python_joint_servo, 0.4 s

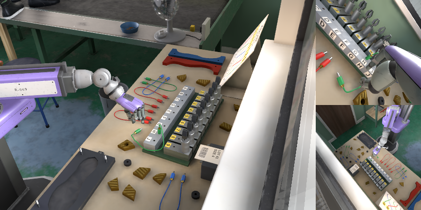R joints -28 89 16 -24 -51 27, 620 248 92, 12 -9 -99, 98 14 11, 9, tips 15 28 122, 15 67 123, 6 36 87, -8 31 78, -18 32 71. Torso joints 590. Base. Camera 1142 -647 962, -34 71 -61, 92 40 -4
arm.servo_j([-0.491, 1.551, 0.016, -0.414, -0.890, 0.472])
arm.gripper.move(0.009)
arm.move_thumb(0.015, 0.028, 0.122)
arm.move_index(0.015, 0.067, 0.123)
arm.move_middle(0.006, 0.036, 0.087)
arm.move_ring(-0.008, 0.031, 0.078)
arm.move_little(-0.018, 0.032, 0.071)
torso.move(0.590)
base.move(0.000, 0.000, 0.000)

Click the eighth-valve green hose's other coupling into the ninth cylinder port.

arm.servo_j([-0.542, 1.526, 0.015, -0.543, -1.050, 0.992])
arm.move_thumb(0.015, 0.027, 0.122)
arm.move_middle(0.006, 0.036, 0.086)
arm.move_ring(-0.009, 0.031, 0.078)
arm.move_little(-0.018, 0.033, 0.071)
